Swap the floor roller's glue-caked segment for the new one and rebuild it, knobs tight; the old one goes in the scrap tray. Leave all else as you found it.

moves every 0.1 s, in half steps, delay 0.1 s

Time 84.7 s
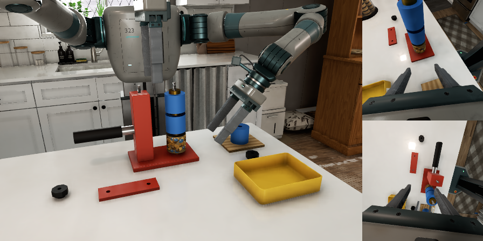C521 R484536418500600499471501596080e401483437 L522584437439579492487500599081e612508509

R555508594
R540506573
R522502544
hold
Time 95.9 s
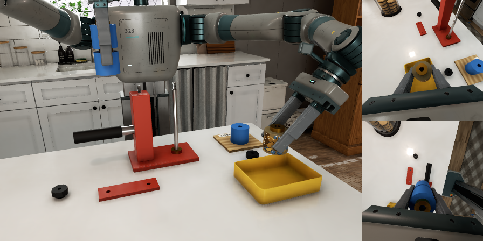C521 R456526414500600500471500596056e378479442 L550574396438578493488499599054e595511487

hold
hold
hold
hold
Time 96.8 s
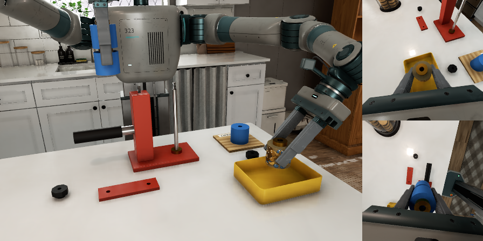C521 R456526414500600500471500596056e378479442 L552581394439579493488500599054e594516485

L498552501
L500538503
L498526504
L498518504
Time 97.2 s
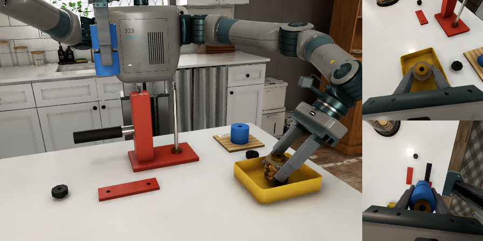C521 R456526414500600500471500596056e378479442 L552590394439579493487500599054e592521484

L497512502
hold
hold
L498498504
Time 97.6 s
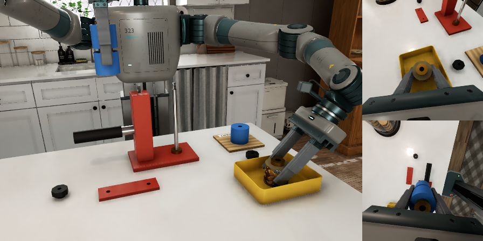C521 R456526414500600500471500596056e378479442 L551593394439579492487500599054e592523484

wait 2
L495500504500500500510
L495498504500500500516
L495496504
L500490503
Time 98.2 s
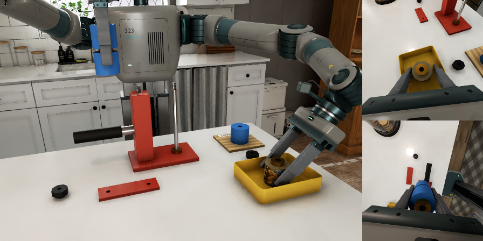C521 R456526414500600500471500596056e378479442 L551593394439579493487500599070e592523484

L502470503
L504448505
L504436505
L504438505
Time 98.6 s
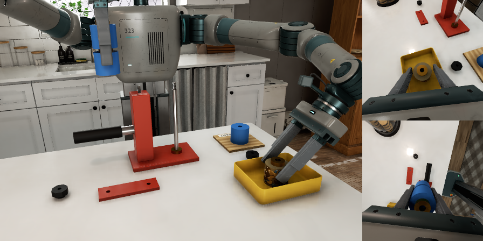C521 R456526414500600500471500596056e378479442 L552588394439579493487500599070e592521484

L501456504
Le493486495
hold
L500496503
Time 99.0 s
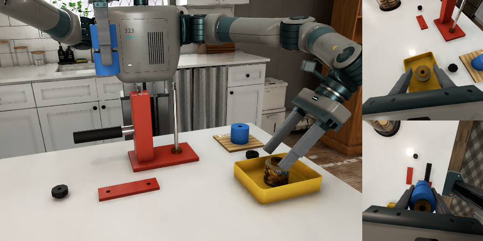C521 R456526414500600500471500596056e378479442 L552581394439579492487500599070e593517485

hold
hold
hold
L498498504500500500460
L498498504500500500460
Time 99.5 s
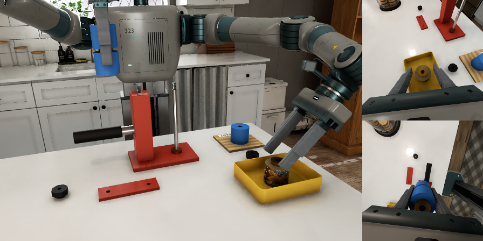C521 R456526414500600500471500596056e378479442 L552581394439579493487500599068e593516485

L498498504499500498460
L497496502499500498469
hold
hold
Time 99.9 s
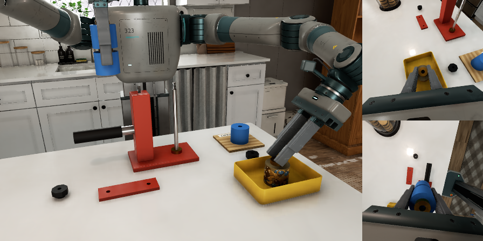C521 R456526414500600500471500596056e378479442 L552581395439579492487500599030e594516485

hold
L500498503
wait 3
L497474505
L496452514
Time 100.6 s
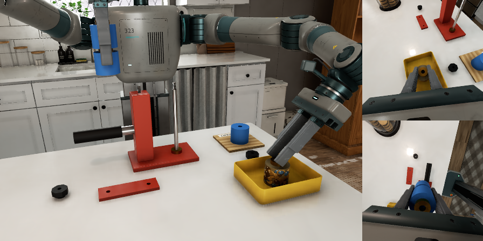C521 R456526414500600500471500596056e378479442 L552581394439579492487500599030e593516485

L491440543
L484446577
L480468606e570470585
L476486621
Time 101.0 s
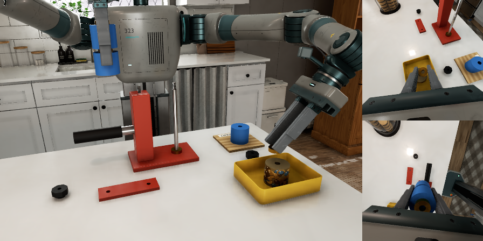C521 R456526414500600500471500596056e378479442 L551574400440579492487500599030e599511491

L474498631
L472504632
L472504632
L472506632
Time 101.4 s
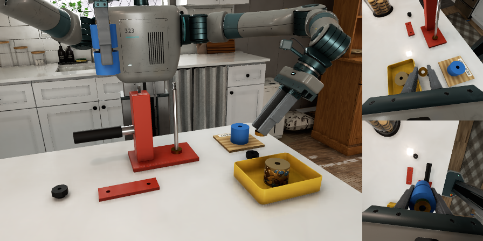C521 R456526414500600500471500596056e378479442 L548573420440579491487501599030e612508508

L474504631
L475504625
L478502604
L483502578
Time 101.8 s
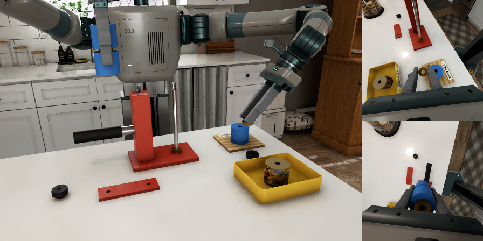C521 R456526414500600500471500596056e378479442 L544574442440579491487501599030e620508524

L488500546
hold
hold
hold
